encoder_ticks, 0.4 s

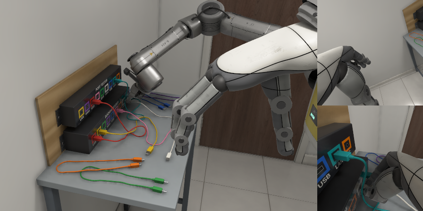R joints 94 52 -110 80 -118 81 -12, 735 -370 54, 56 -12 -82, -19 -98 1, 0, tips 17 39 134, 17 61 136, 7 49 68, -11 46 60. L joints 100 109 -66 109 -77 82 -154, 461 403 396, 0 0 -100, -100 0 0, 104, tips 9 10 133, 25 -112 135, 6 -113 135, -11 -113 131. Torso joints 674. Base. Camera 535 696 585, 6 -89 -46, -100 -9 4
3114,2643,796,2961,700,2966,1911,0,17,39,134,17,61,136,7,49,68,-11,46,60,3190,3291,1296,3287,1169,2981,298,104,9,10,133,25,-112,135,6,-113,135,-11,-113,131,674,0,0,2048

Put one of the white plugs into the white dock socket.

3110,2629,795,2939,698,2969,1899,0,22,80,112,26,19,110,7,49,68,-11,46,60,3190,3287,1296,3285,1167,2982,300,104,9,10,133,25,-112,135,6,-113,135,-11,-113,131,674,0,0,2048
